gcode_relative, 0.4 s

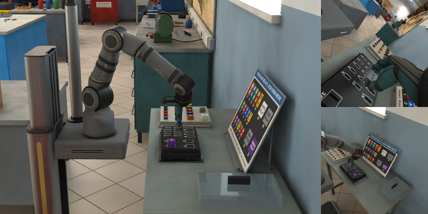R 392 -33 72, 0 0 -100, 1 100 0, 23, tips 13 20 104, 20 56 106, 5 56 105. Base. Camera 313 -1685 681, 0 95 -31, 100 0 1

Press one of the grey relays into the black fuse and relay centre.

G91 G1 X-23.7 Y-50.8 Z-10.0 A0.0 B0.0 C0.0 S8.5
